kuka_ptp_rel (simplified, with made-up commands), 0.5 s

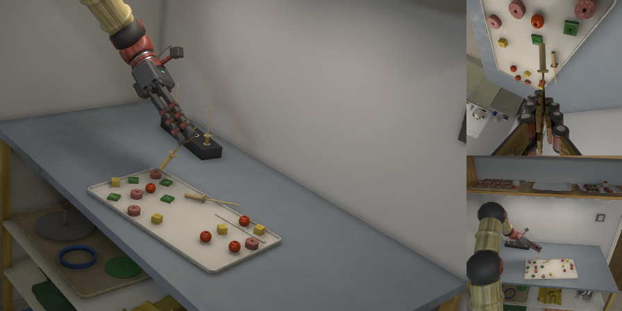R joints -25 26 28 81 -60 67 -77, 678 56 139, 28 -75 -60, 72 58 -38, 2. Torso joints 29. Base. Camera 134 -1196 691, 43 81 -40, 90 -42 12

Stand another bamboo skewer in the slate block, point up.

PTP_REL {A1 -6.23, A2 -2.03, A3 4.97, A4 1.88, A5 -19.31, A6 -3.37, A7 15.40}
GRIP(0.0)
